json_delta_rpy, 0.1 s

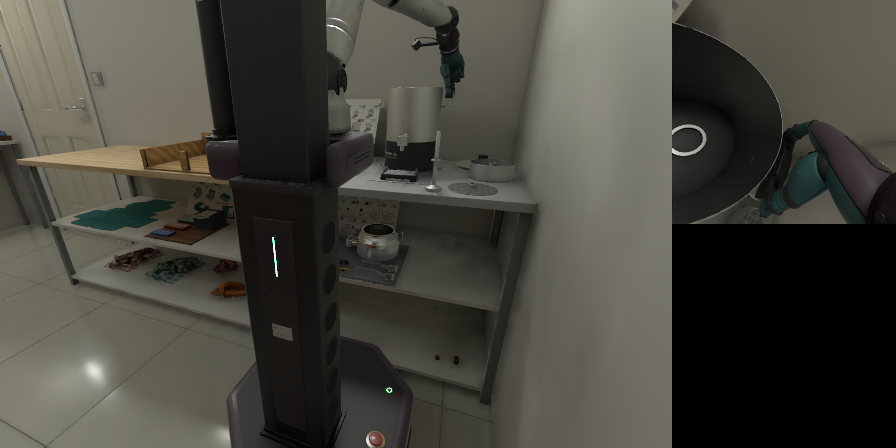R 710 -229 1064, 0 -21 -98, 100 -1 0, 96, tips 15 -9 124, 24 103 125, 7 102 125, -10 43 56, -22 42 51. Base. Camera -593 -298 1044, 86 35 -37, 37 -93 -2

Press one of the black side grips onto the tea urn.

{"arm": {"grip": 0.85}}
